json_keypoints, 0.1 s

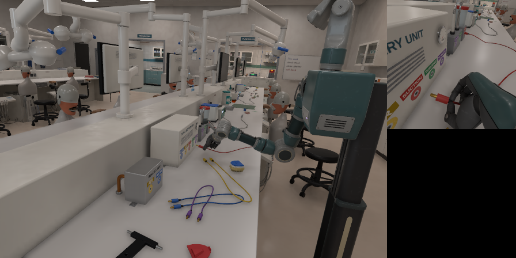R 554 -285 910, 51 3 -86, 5 -100 -1, 0, tips 17 36 106, 19 53 108, 7 45 63, -10 43 56, -22 42 51. Base. Camera 280 959 1385, 26 -93 -27, -96 -28 6
{"arm": {"points": [493.6, -288.4, 1013.0, 553.9, -274.6, 909.7, 554.9, -294.6, 909.6], "thumb": [17.4, 36.1, 106.4], "index": [18.9, 53.1, 108.3], "middle": [6.8, 44.6, 62.7], "ring": [-9.8, 42.8, 56.1], "little": [-21.8, 41.6, 51.2]}, "base": [0.0, 0.0, 0.000]}

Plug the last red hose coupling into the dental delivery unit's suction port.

{"arm": {"points": [508.6, -280.7, 993.7, 570.0, -269.8, 890.7, 570.1, -290.2, 890.6], "thumb": [17.5, 40.3, 104.3], "index": [19.9, 49.2, 106.2], "middle": [6.8, 44.6, 64.7], "ring": [-10.2, 42.6, 56.6], "little": [-21.1, 41.8, 51.8]}, "base": [0.0, -0.1, 0.000]}
